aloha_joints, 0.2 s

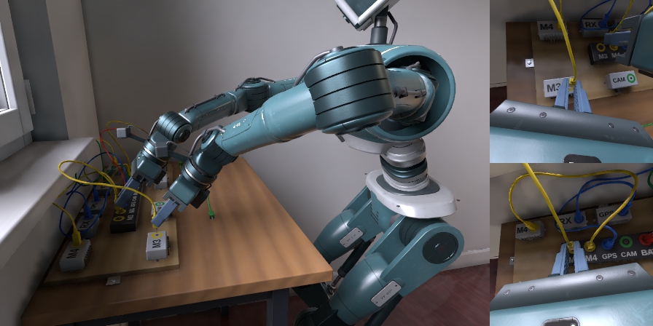R joints 83 -19 -99 37 64 -51 50, 641 169 842, 59 22 -77, 32 -95 -2, 11. L joints 103 57 -123 115 44 -48 76, 530 249 838, 64 -5 -77, -9 -100 -1, 11. Torso joints 312. Base. Camera 342 861 1155, 2 -95 -30, -100 -2 0
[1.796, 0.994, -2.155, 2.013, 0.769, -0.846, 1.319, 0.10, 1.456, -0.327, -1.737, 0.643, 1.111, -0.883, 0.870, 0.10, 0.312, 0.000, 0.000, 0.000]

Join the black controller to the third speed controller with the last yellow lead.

[1.792, 0.990, -2.154, 2.013, 0.763, -0.848, 1.324, 0.00, 1.450, -0.330, -1.744, 0.643, 1.097, -0.873, 0.883, 0.00, 0.312, 0.000, 0.000, 0.000]
